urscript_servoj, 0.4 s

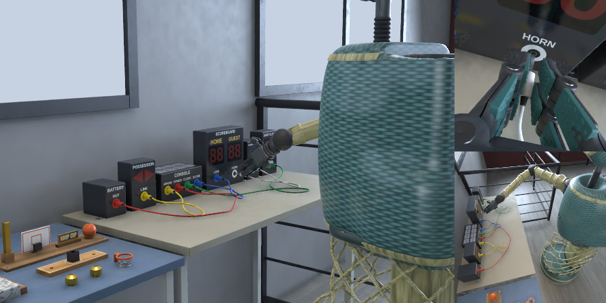R joints 88 57 73 100 36 34 66, 912 -318 68, 78 15 -61, 19 -98 0, 14. Torso joints 619. Base. Camera -850 1317 515, 74 -65 -15, -66 -75 0
servoj([1.5307, 1.0022, 1.2736, 1.7494, 0.6243, 0.5996, 1.1451])
rq_move(224)
set_torso([0.619])
set_base([0.000, 0.000, 0.0000])

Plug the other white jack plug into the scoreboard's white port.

servoj([1.5385, 0.9618, 1.2645, 1.6900, 0.6546, 0.5807, 1.1274])
rq_move(255)
set_base([0.000, 0.000, 0.0002])
